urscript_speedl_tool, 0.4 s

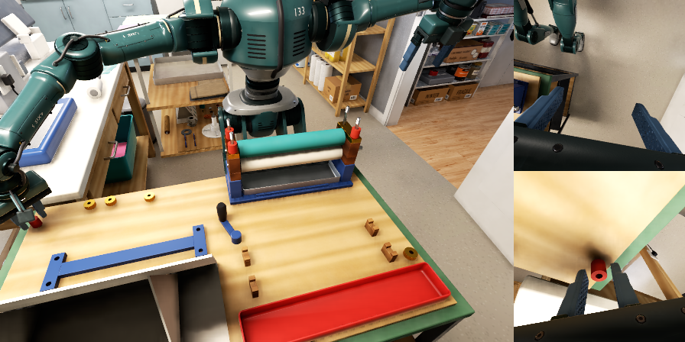R -537 509 417, -26 95 16, -51 0 -86, 32. L 440 270 748, -6 97 25, 97 0 25, 94. Base. Camera 548, 0 66 75, 100 1 0

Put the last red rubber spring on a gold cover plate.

speedl(in_tool([0.005, 0.000, 0.017, 0.00, 0.00, 0.00]), a=5) # right
rq_move(181) # right
speedl(in_tool([0.000, 0.000, 0.000, 0.00, 0.00, 0.00]), a=5) # left
rq_move(36) # left
set_base([0.000, 0.000, 0.000])
